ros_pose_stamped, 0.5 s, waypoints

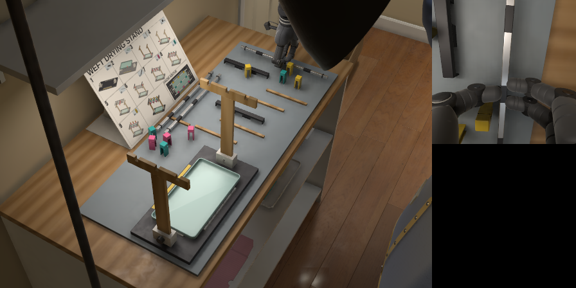R 715 -748 30, 1 0 -100, -11 -99 0, 5, tips 0 -15 157, 15 13 159, -15 13 159. Base. Camera 248 908 1318, 29 -64 -71, -91 -41 0
pose: {position: {x: 0.7147, y: -0.7483, z: 0.0302}, orientation: {x: 0.998, y: -0.055, z: 0.003, w: 0.001}}
gripper: {position: 0.0048}
thumb: {thumb_x: 0.0000, thumb_y: -0.0145, thumb_z: 0.1574}
index: {index_x: 0.0152, index_y: 0.0129, index_z: 0.1593}
middle: {middle_x: -0.0152, middle_y: 0.0128, middle_z: 0.1594}
base: {forward: 0.0000, left: 0.0000, turn_left: 0.000}

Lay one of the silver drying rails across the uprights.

pose: {position: {x: 0.7319, y: -0.7214, z: 0.1531}, orientation: {x: 0.988, y: -0.149, z: 0.037, w: 0.002}}
gripper: {position: 0.0000}
thumb: {thumb_x: 0.0000, thumb_y: -0.0076, thumb_z: 0.1537}
index: {index_x: 0.0152, index_y: 0.0063, index_z: 0.1562}
middle: {middle_x: -0.0152, middle_y: 0.0060, middle_z: 0.1562}
base: {forward: 0.0001, left: 0.0006, turn_left: 0.000}
